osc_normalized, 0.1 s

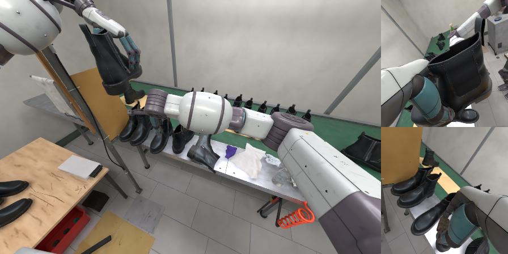R 597 248 239, -1 9 -100, 97 26 2, 23, tips 22 26 153, 23 83 154, 9 56 79. L 625 357 545, -5 0 -100, -13 99 1, 64, tips 21 -16 153, 29 -99 155, 6 -102 155. Base. Head 8 42. Camera 126 10 695, 74 10 -67, 14 -99 0

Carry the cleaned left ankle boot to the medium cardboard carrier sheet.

[0.061, 0.114, -0.075, -0.004, 0.004, -0.084, 0.88, 0.000, 0.000, 0.000, 0.000, 0.000, 0.000, 0.000, 0.000, 0.000, 0.000, 0.000, 0.000, 0.000, 0.000, 0.000, 0.17, 0.000, 0.000, 0.000, 0.000, 0.000, 0.000, 0.000, 0.000, 0.000, 0.000, 0.000, 0.000, 0.000, 0.000]
